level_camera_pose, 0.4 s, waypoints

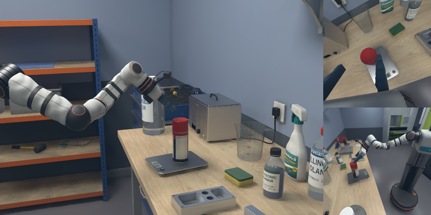R 36 329 1287, 71 70 8, 11 0 -99, 96. Camera 577, 0 24 97, 100 2 0
R509582572571570508511500401096

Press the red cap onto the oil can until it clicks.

R506576571570571508510500401096
